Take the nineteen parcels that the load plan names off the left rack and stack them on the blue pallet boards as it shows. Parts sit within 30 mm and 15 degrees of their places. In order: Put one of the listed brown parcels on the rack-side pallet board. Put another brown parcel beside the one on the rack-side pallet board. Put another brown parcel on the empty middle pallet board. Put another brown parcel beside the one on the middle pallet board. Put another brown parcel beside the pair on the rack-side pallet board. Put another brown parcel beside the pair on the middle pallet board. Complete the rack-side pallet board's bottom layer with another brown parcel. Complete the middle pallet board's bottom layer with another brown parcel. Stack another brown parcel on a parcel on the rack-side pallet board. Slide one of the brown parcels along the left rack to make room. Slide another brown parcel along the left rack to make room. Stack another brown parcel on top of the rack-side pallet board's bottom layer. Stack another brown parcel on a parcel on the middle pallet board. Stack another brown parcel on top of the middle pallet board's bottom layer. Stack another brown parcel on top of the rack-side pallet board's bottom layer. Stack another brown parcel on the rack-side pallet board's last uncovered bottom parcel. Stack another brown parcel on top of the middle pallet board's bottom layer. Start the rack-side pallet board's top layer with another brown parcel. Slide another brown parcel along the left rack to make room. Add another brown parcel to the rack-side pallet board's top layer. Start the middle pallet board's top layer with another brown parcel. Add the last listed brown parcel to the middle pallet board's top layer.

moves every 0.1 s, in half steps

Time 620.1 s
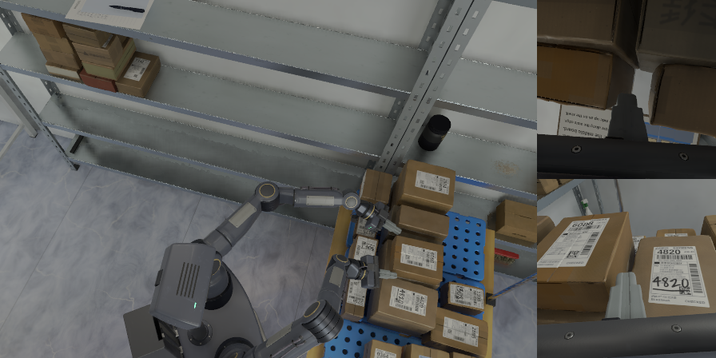C561 R624881360594533497494507400000e546811306 L634882403584534457543507590000e507866432

R432470511500492500500 L428470516500500500500
R432454507500482500500 L428452516501498498500
R435438506500474500500 L431436516e437454535
R437430503500470500500 L434426515500498500500e440450527
R444434503500472500500 L440434513500498500500e445454520
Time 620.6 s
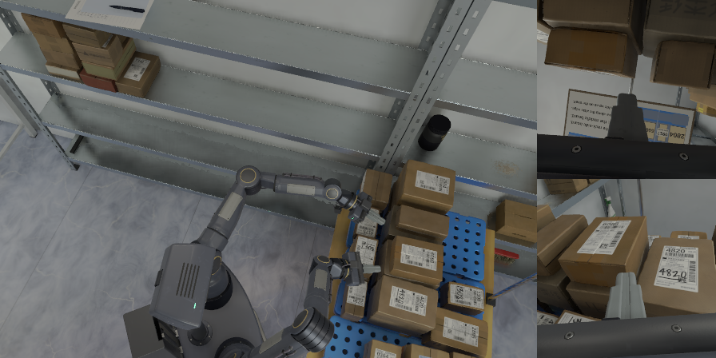C561 R607869363593533513511507401000e537800296 L617869408585533459542507591000e489854442

R464456502500482500500 L461458507e465472512
R486486500 L484484501e488492504
Le500502500
L501498496500500500500
L499496494
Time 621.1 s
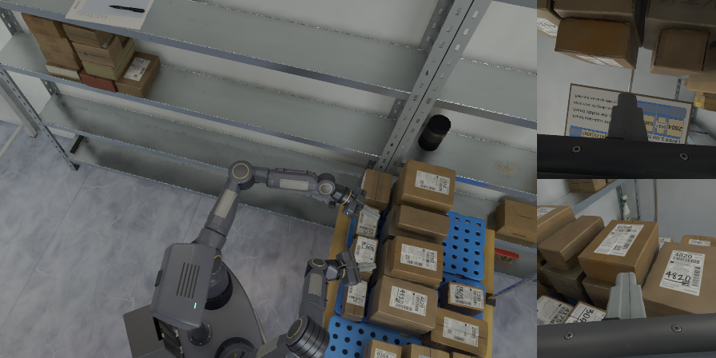C561 R603864363592533520519507402000e534796291 L612864409585533459541506591000e484850444

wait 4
R499498497 L499498497
hold
hold
R499500497
hold
R493490500 L487490501
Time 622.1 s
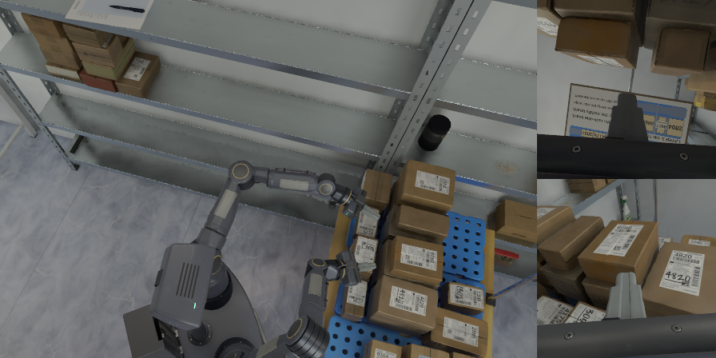C561 R603864363592533520519507402000e534796291 L612864409585533459541506591000e484850444

R481476506 L468476505
R462456517 L439454514
R448438527 L413436521e420466518
R439436533501496498500 L397442526500494500500e399462516
R435456535502490497500 L392468530500486500500
